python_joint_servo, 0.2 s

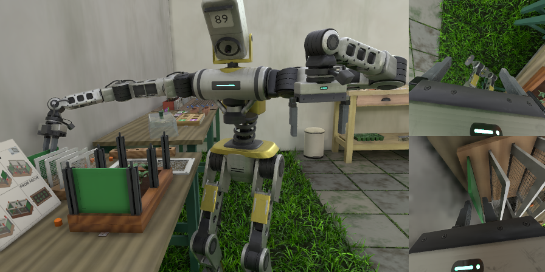R joints 76 78 -88 36 -61 68 119, 408 -698 138, 40 9 -91, -22 98 0, 26. L joints 114 80 -94 115 -78 106 -113, 350 361 292, 0 0 -100, 50 -87 0, 110. Torso joints 397. Base. Camera 1095 456 457, -85 -48 -23, -48 87 -5
right.servo_j([1.329, 1.363, -1.539, 0.632, -1.061, 1.185, 2.075])
right.gripper.move(0.026)
left.servo_j([1.991, 1.389, -1.646, 2.007, -1.354, 1.844, -1.974])
left.gripper.move(0.110)
torso.move(0.397)
base.move(0.000, 0.000, 0.000)

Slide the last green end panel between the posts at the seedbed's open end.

right.servo_j([1.322, 1.361, -1.540, 0.630, -1.055, 1.180, 2.072])
